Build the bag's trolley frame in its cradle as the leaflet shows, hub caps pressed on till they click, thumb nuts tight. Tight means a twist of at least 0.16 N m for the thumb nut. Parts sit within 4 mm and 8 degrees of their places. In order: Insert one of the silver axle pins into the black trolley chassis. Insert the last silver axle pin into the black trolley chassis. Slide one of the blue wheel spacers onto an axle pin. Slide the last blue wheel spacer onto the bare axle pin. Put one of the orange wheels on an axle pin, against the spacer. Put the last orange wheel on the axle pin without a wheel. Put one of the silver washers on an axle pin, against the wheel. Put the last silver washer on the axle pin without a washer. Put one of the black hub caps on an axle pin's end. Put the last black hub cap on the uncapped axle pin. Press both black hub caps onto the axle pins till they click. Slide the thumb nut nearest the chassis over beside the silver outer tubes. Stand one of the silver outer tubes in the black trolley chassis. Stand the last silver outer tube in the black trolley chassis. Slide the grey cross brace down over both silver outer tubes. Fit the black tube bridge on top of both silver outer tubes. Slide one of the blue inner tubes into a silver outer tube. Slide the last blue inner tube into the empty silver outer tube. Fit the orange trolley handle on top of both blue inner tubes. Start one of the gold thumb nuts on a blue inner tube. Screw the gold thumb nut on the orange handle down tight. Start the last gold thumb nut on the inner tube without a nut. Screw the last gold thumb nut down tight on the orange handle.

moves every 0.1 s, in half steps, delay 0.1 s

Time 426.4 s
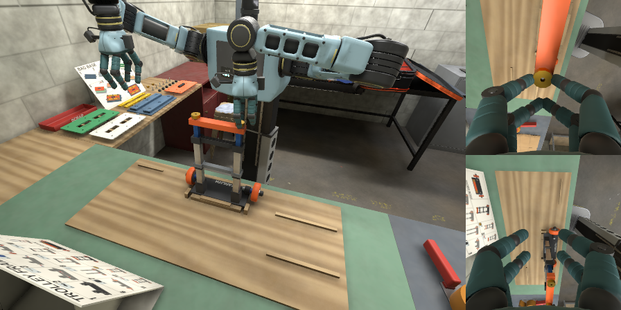C536 R423554414501600501529498596040t518472631i519528631m481528631r481472631e401519485 L511574394508600498520500598020t519517630i519481631m481495626r481504626e581531382

L502498500500520500500i502548464
L502498502500498500500i502548464
Li502548464
L502498504i502548464
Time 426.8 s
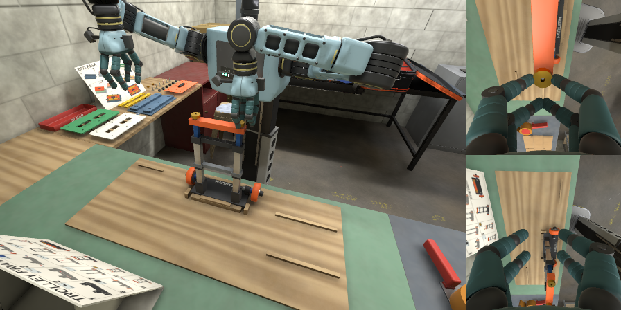C536 R422554414501600501529498596040t518472631i519528631m481528631r481472631e401519485 L511574393508600497530500595020t519517630i519481631m481495626r481504626e581531382

Li502548464
Li502548464
Lt500475488i502541473m500525482r500475482
Lt500490496i501518493m500510494r500490494
Lt500501500i500499500m500499500r500501500
Lt500503500i500497500m500497500r500503500
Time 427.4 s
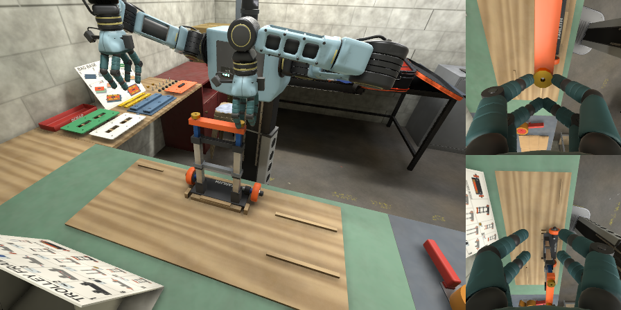C536 R423554414501600501529498596040t518472631i519528631m481528631r481472631e401519485 L511574393508600498526500596021t519518630i519480631m481494626r481505626e581531382

Lt500504500i500496500m500496500r500504500
Lt500508501i500494500m500488503r500513503
L500500502t500506501m500486504r500515504
Lt500503501i500498500m500487504r500514504
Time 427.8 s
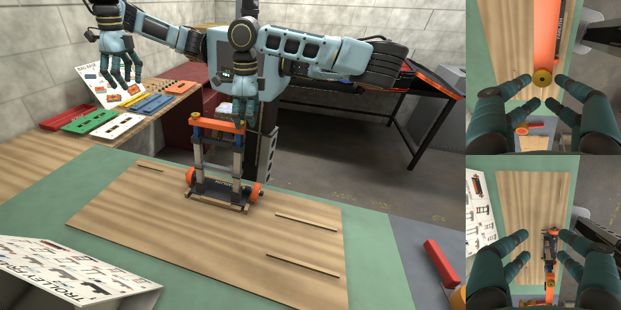C536 R423554414501600501529498596040t518472631i519528631m481528631r481472631e401519485 L511574393508600498527500596034t519525631i519475631m481486628r481513628e581531382

Lm500492502r500509502
Lm500495501
Lr500503501
hold
hold
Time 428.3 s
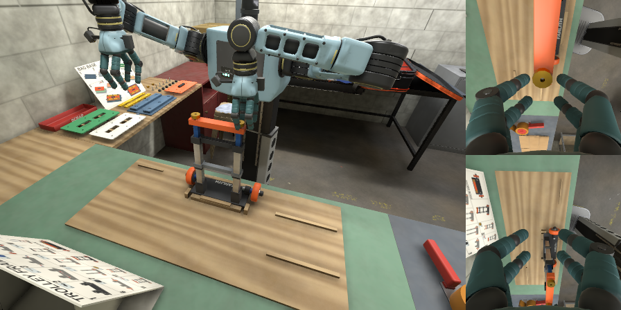C536 R423554414501600501529498596040t518472631i519528631m481528631r481472631e401519485 L511574393508600498527500596036t519526631i519474631m481475631r481525631e581531382

L506480504t500510500i500490500m500489501r500511500
L516460504t500512500i500488500m500487501r500513500
L546444507m500489500
L576440511
L602446517r500502500
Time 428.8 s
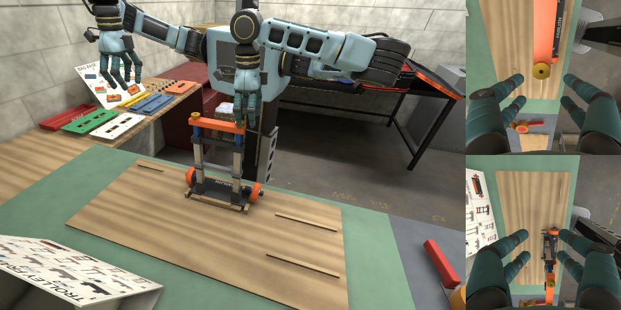C536 R422555414501600501529498596040t518472631i519528631m481528631r481472631e401519485 L513569394508600498527500596057t519537631i519464631m481464631r481536631e583530383

L612454516
L598466515
L574476511
L542486507
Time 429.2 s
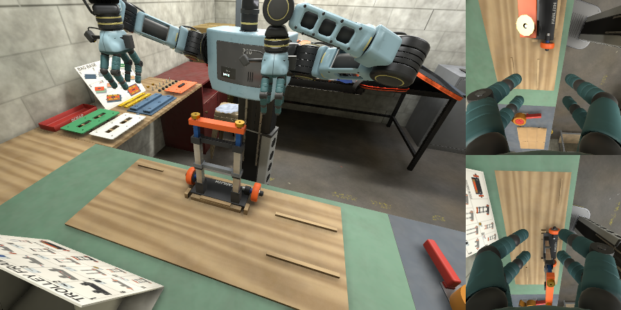C536 R423554414501600501529498596040t518472631i519528631m481528631r481472631e401519485 L531561396507600497527501596060t519538631i519462631m481462631r481538631e599531390

hold
hold
hold
hold
